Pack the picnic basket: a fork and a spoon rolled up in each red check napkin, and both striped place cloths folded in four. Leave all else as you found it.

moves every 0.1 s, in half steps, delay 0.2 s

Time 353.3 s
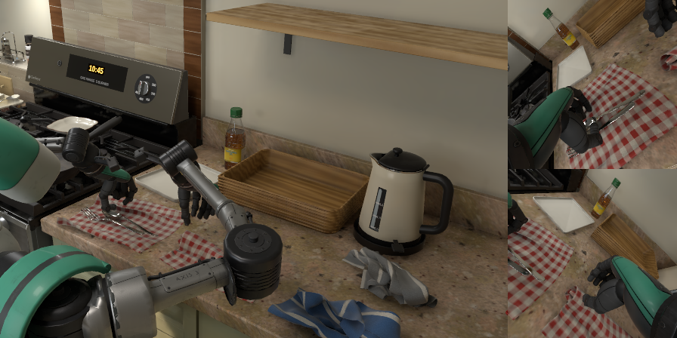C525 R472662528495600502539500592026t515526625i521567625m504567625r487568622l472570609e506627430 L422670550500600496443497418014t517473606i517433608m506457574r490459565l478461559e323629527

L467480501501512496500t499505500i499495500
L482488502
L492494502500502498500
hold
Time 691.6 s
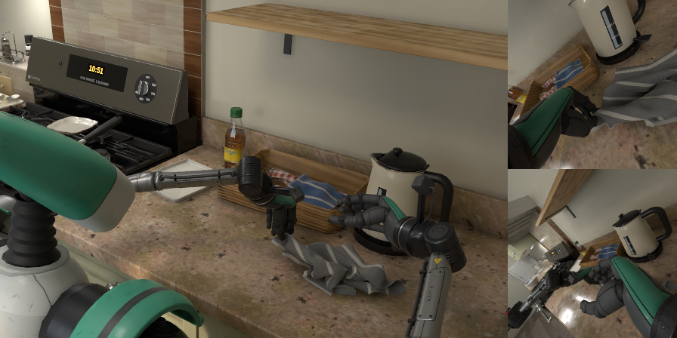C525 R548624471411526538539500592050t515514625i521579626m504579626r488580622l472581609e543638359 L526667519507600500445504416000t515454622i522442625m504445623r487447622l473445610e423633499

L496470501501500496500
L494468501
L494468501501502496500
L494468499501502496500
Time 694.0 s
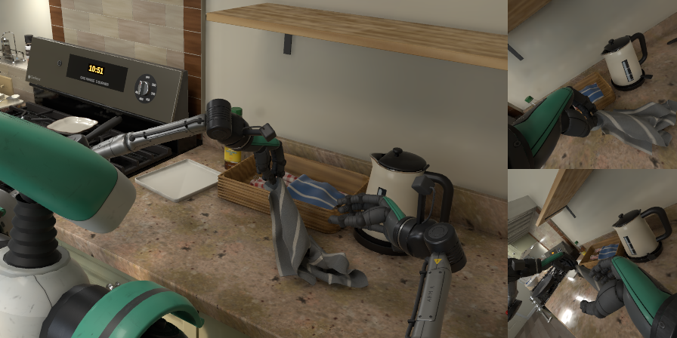C525 R548624471411526538539500592050t515514625i521579626m504579626r488580622l472581609e544638359 L518632519524597506442519420000t515454622i522442625m504445623r487447622l473445610e412621505

L491482498504500497500
L483466497505502495500
L479456498505502495500
L479456498505502495500
L481456498505502493500
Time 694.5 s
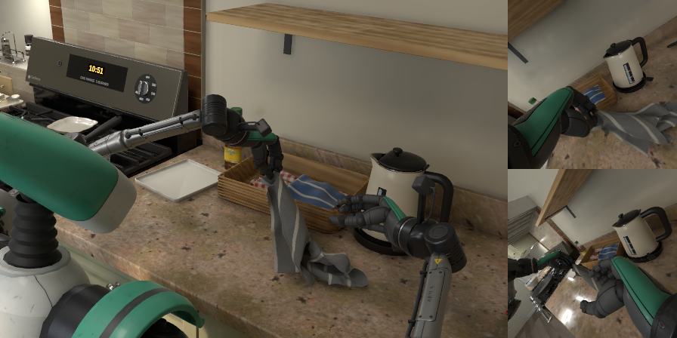C525 R548624471411526538539500592050t515514625i521579626m504579626r488580622l472581609e544638359 L516627519526596508442522421000t515454621i522442625m504445623r487447622l473445610e410620505

L481458498505502493500e480486504
L481458498505502493500e476480503
L479456498507502494500e478482502
L479458496505502495500
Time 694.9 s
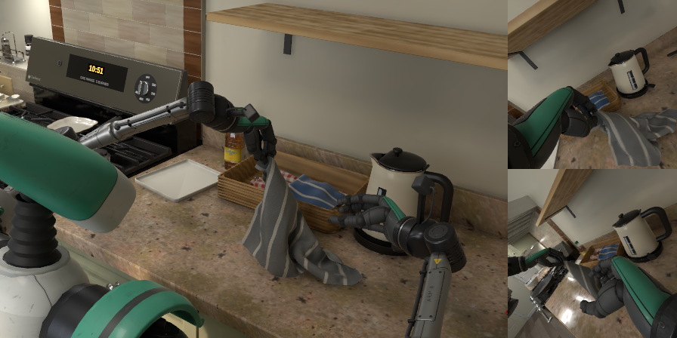C525 R548624471411526538539500592050t515514625i521579626m504579626r488580622l472581609e544638359 L512618518531594511442528423000t515454621i522442625m504445623r487447622l473445610e406617506

L479460498505502495500
L482458500505502493500
L481456498505502493500
L479458498505502495500
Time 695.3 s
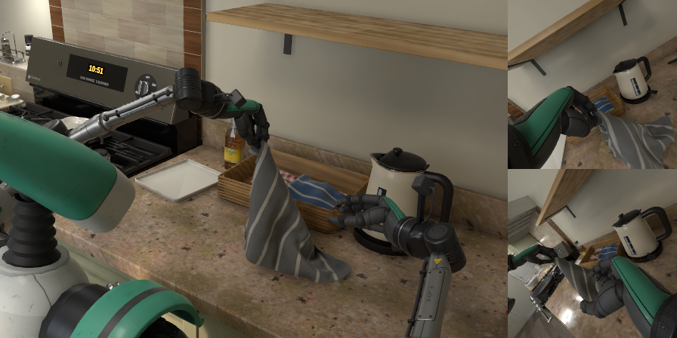C525 R548624471411526538539500592050t515514625i521579626m504579626r488580622l472581609e543638359 L508609518535592515443534425000t515454621i522442625m504445623r487447622l473445610e402614507

L479458496507502494500
L479460496507502493500
L477460499505502493500
L475460499505502495500
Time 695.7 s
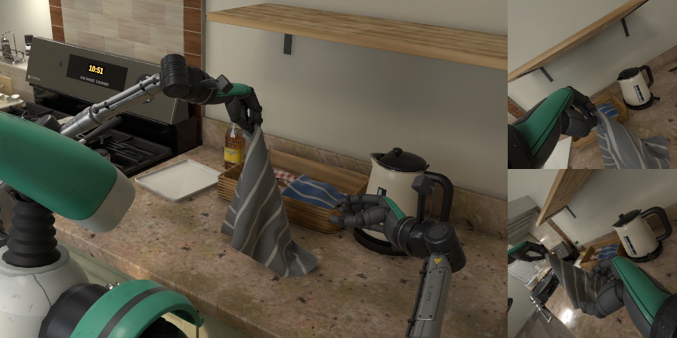C525 R548624471411526538539500592050t515514625i521579626m504579626r488580622l472581609e543638359 L504600517540590518443540428000t515454621i522442625m504445623r487447622l473445610e399612507

L473462497505502495500
L473462495507502494500e478488501
L473462495507502494500e475484499
L473462495505502495500
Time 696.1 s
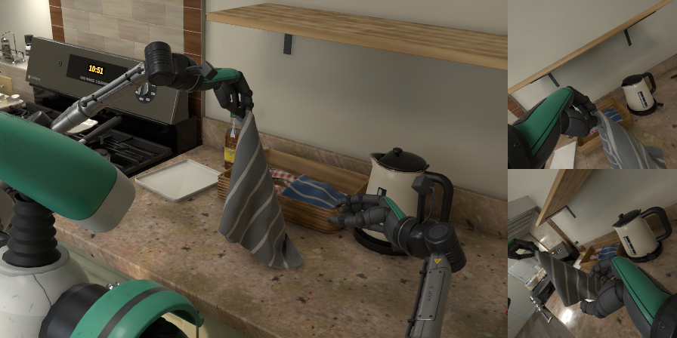C525 R548624471411526538539500592050t515514625i521579626m504579626r488580622l472581609e543638359 L499592517544587521444545430000t515454621i522442625m504445623r487447622l473445610e395610508

L473466497505502495500
L473462497507502493500
L471462498507502493500
L471462498505502495500
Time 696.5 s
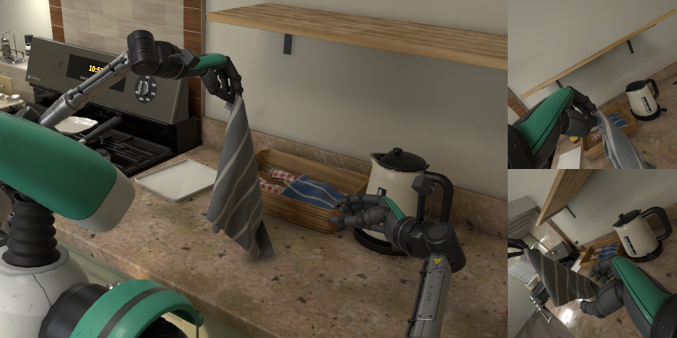C525 R548624471411526538539500592050t515514625i521579626m504579626r488580622l472581609e543638359 L493584517548584524445550433000t515454621i522442625m504445623r487447622l473445610e390608508

L473462495505502495500
L474462495507502494500
L473462495507502494500
L471462498505502493500
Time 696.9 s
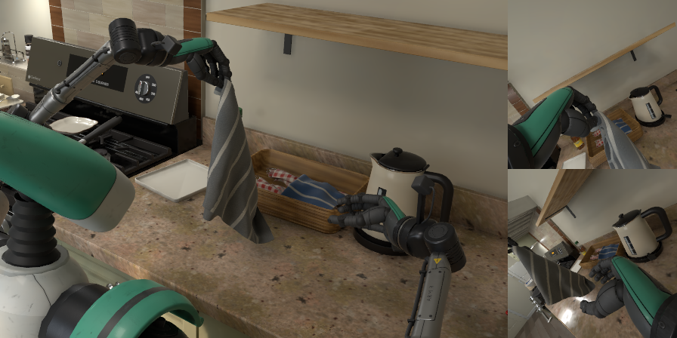C525 R548624471411526538539500592050t515514625i521579626m504579626r488580622l472581609e543638359 L487576516552581527447556436000t515454621i522442625m504445623r487447622l473445610e386607508

L473464497505502493500
L473464497507502494500
L473462497507502494500
L475466497505502495500
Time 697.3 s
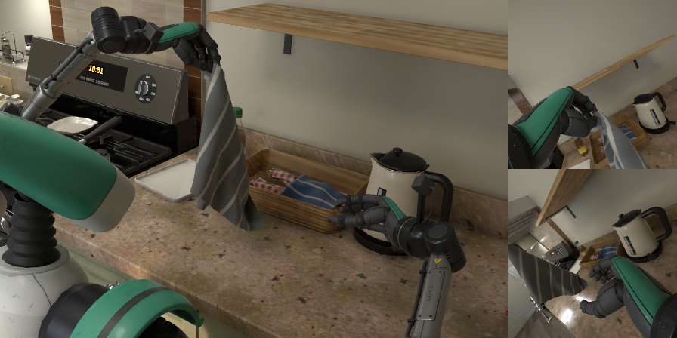C525 R548624471411526538539500592050t515514625i521579626m504579626r488580622l472581609e543638359 L482568516557577529449561440000t515454621i522442625m504445623r487447622l473445610e383606507

L477468497505500495500e483490495
L481474498503500495500
L485480499504500497500
L489486498
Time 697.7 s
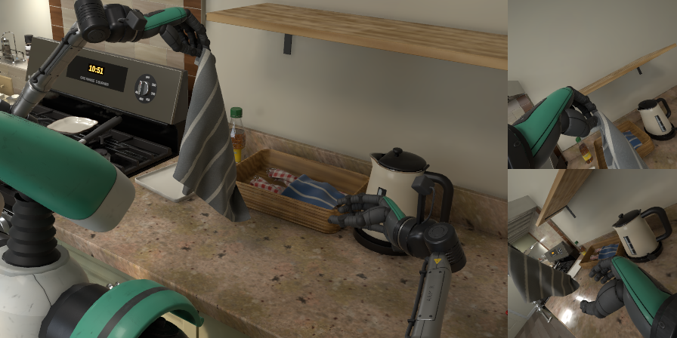C525 R548624471411526538539500592050t515514625i521579626m504579626r488580622l472581609e543638359 L477561515560573532451565443000t515454621i522442625m504445623r487447622l473445610e380604507

L494490499
L496496499500502498500
hold
L500500500500500500500
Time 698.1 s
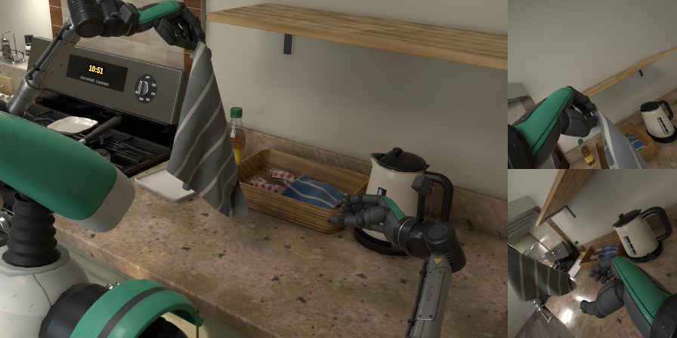C525 R548624471411526538539500592050t515514625i521579626m504579626r488580622l472581609e543638359 L475558515560573533451566444000t515454621i522442625m504445623r487447622l473445610e378603506

hold
hold
hold
hold
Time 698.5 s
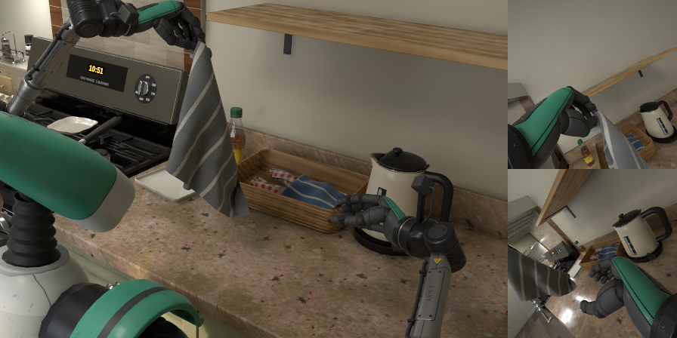C525 R548624471411526538539500592050t515514625i521579626m504579626r488580622l472581609e543638359 L475558515561572533451567444000t515454621i522442625m504445623r487447622l473445610e378603506

hold
hold
hold
hold
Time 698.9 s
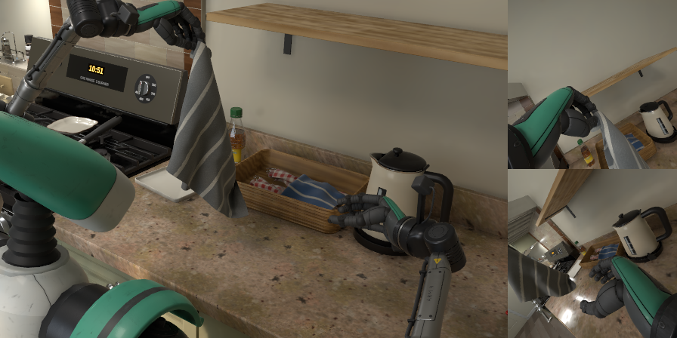C525 R548624471411526538539500592050t515514625i521579626m504579626r488580622l472581609e543638359 L475558515561572533451567444000t515454621i522442625m504445623r487447622l473445610e378603506

hold
hold
hold
hold
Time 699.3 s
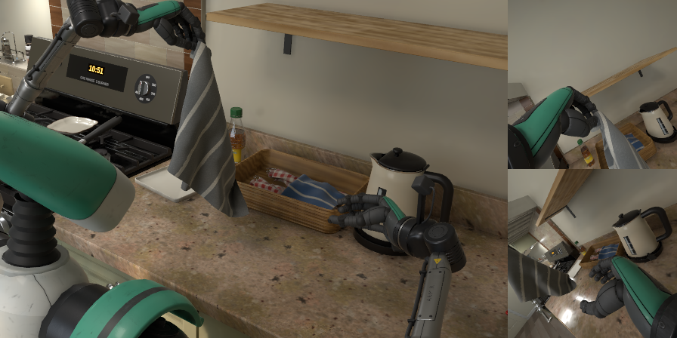C525 R548624471411526538539500592050t515514625i521579626m504579626r488580622l472581609e543638359 L475558515561572533451567444000t515454621i522442625m504445623r487447622l473445610e378603506

hold
hold
hold
hold
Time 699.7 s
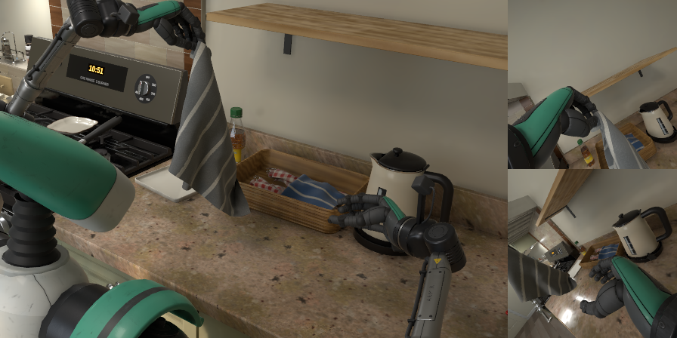C525 R548624471411526538539500592050t515514625i521579626m504579626r488580622l472581609e543638359 L475558515561572533451567444000t515454621i522442625m504445623r487447622l473445610e378603506

R498500500
R496500503 L498498500500502500500
R493500506500498502500 L498500498500504500500
R490500510 L496500499500508500500
R487502515500496502500 L496500499500510500500
R483502518 L494498499500512500500
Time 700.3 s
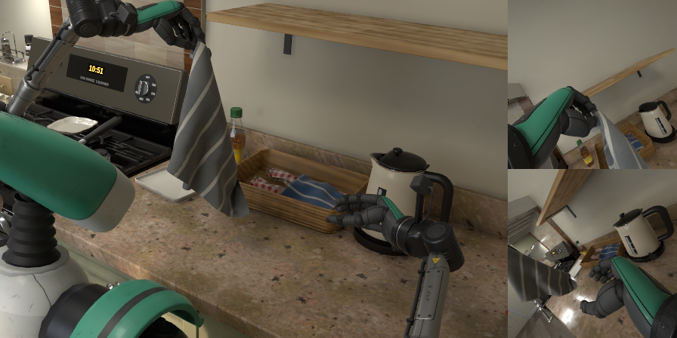C525 R547624472411525537538500592050t515514625i521579626m504579626r488580622l472581609e544638359 L475558515561572531450567445000t515454621i522442625m504445623r487447622l473445610e378604507

R480504521500494502500 L493500497500514500500
R478504523500494502500 L493500497500516498500
R475504528500494502500 L493500497500518498500
R473504530500492502500t500501500i500499500 L491500498500520500500
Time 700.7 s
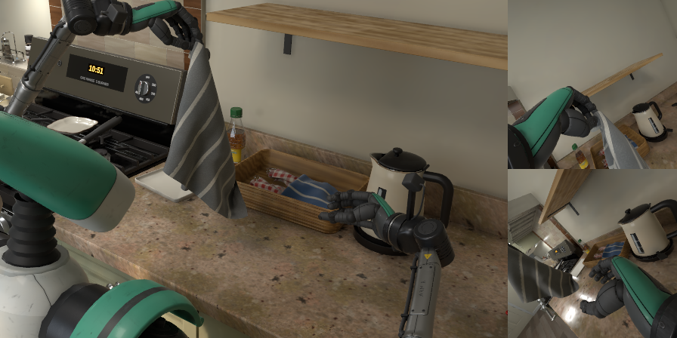C525 R543625476409524534535500594050t515514625i521579626m504579626r488580622l472581609e544639362 L473558514564572526445567450000t515454621i522442625m504445623r487447622l473445610e377606507

R472504530501492504500 L491500498500520500500
R472504530501492504500 L491500498500520500500
R472506530501492504500 L493500495500522500500
R473506530500492502500m500499500r500499500l501499500e502502530 L493500495500522500500
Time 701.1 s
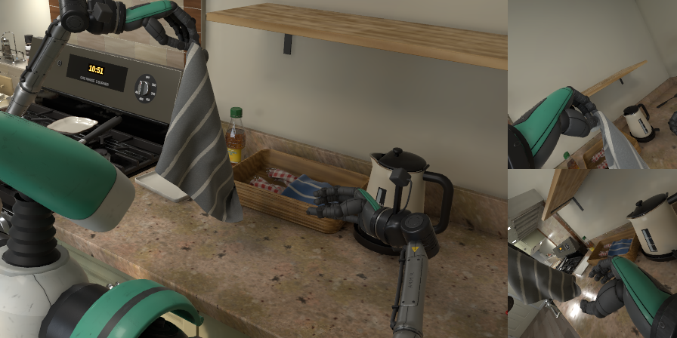C525 R538626482407522529530501596049t515515624i521579626m504579626r488580622l472581609e545642369 L472559514567572516438567458000t514454621i522442625m504445623r487447622l473445610e375609509

R473504530500494502500 L493500497500520500500
R472502530501494504500 L491498498500520500500
R471504528501492504500 L493500497500520500500
R471506528500492502500i500499500 L493500497500520500500
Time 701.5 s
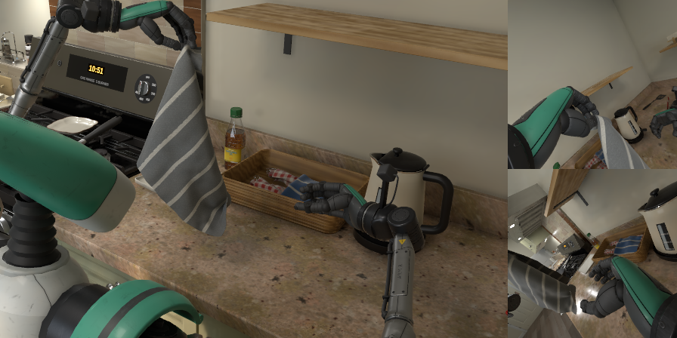C525 R532627488405520523524501597048t515515625i521578626m504578626r488579622l473581609e546643376 L471559513569572506433567469000t514454621i522442625m504445623r487447622l473445610e375612510

R472504530500492502500 L493500497498520500500
R472504530501492504500 L491500496498522500500e502504502
R472506530501494504500 L491500498500522500500
R472506530501494504500t500501500m500499500r500499500l500499500 L491500498500520498500
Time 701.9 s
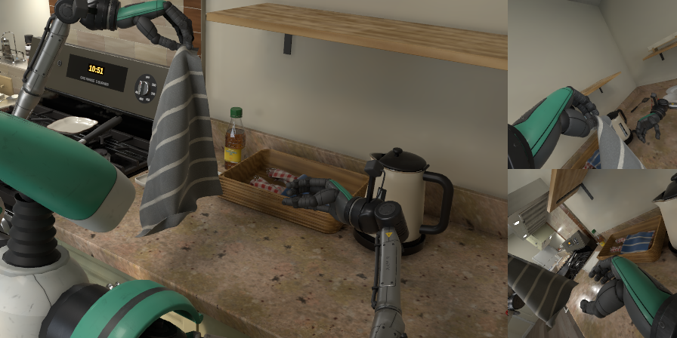C525 R526628495403518517518501598048t515515625i521578626m504578626r488579622l473581609e545645383 L469559512569572495428567479000t514454621i522442625m504445623r487447622l473445610e376614510

R473506530500492502500 L493502497500520500500
R473504530500492502500 L495500497500520500500
R472504530501494504500 L495500497500520500500
R472504530501494504500i500499500 L493500495500520500500
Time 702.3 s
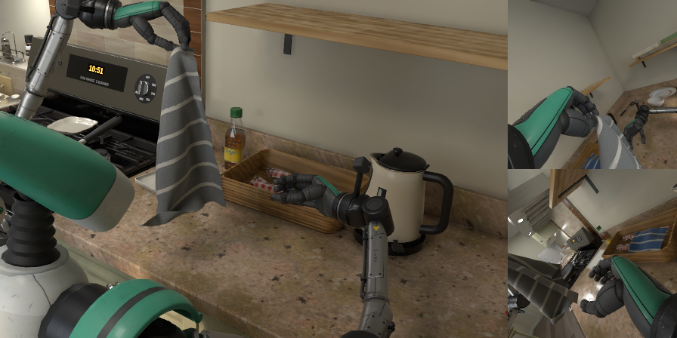C525 R520629501402515512512501599047t515516625i521578626m504577626r488578622l473580609e544646391 L467559511567572484426567490000t514454621i522442625m504445623r487447622l473445610e378616511

R472504530500492502500 L493498495500520500500
R472504530500492502500 L493500497500520500500
R472504530501492504500 L493500497500522500500
R471504528501492504500t500501500m500499500r500499500l500499500 L493500497500522500500
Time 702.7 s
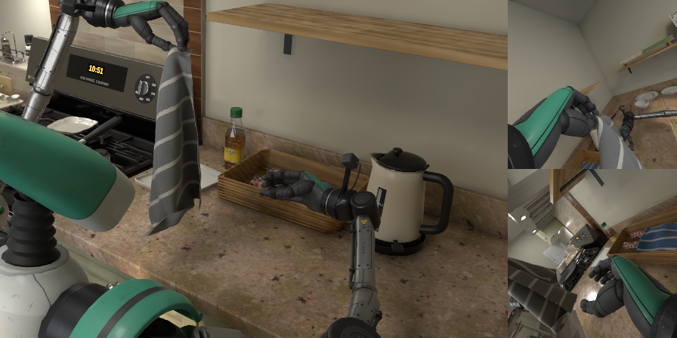C525 R514630508401513506506501600046t515516625i521577626m504577626r488578622l473580609e542648400 L466559510565572475426567501000t514454621i522442625m504445623r487447622l473445610e381616511

R473504528500494502500 L495500497500520500500
R475504526500494502500 L495500495500518500500
R478504523500494502500 L495498495500514500500
R481502518500496502500 L495498497500512500500
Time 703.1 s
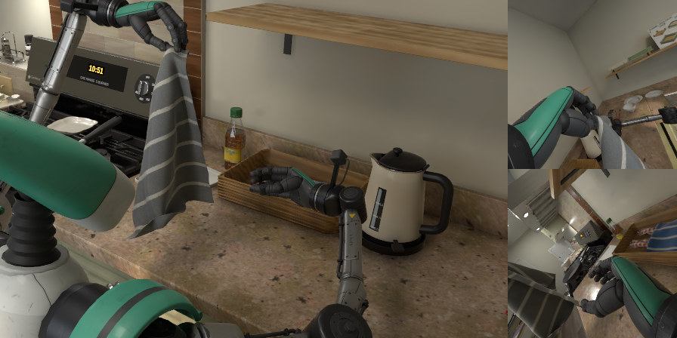C525 R508631514401511501501500600045t515517625i521577626m504577626r488577622l473579609e538648408 L465559509560572465427567513000t514454621i522442625m504445623r487447622l473445610e385616511

R487502515500498502500 L498498498498510500500
R490502510500498502500 L498500498500508502500
R491500508 L498500498500506502500
R495500505500498500500 L498500498500504500500
